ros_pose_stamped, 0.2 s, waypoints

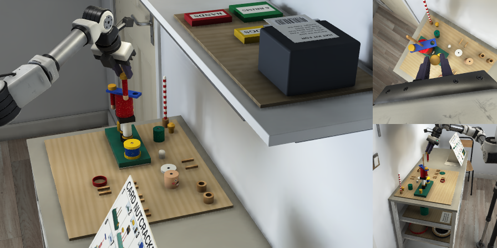R 709 -67 314, 35 34 -87, 69 -72 -1, 25. Base. Camera 351 -1685 1044, 28 83 -48, 95 -32 -1
pose: {position: {x: 0.7089, y: -0.0672, z: 0.3144}, orientation: {x: -0.897, y: -0.361, z: -0.235, w: 0.097}}
gripper: {position: 0.0249}
base: {forward: 0.0000, left: 0.0000, turn_left: 0.000}

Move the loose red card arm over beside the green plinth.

pose: {position: {x: 0.7132, y: -0.0554, z: 0.3134}, orientation: {x: -0.897, y: -0.361, z: -0.235, w: 0.098}}
gripper: {position: 0.0228}
base: {forward: 0.0001, left: 0.0000, turn_left: 0.000}
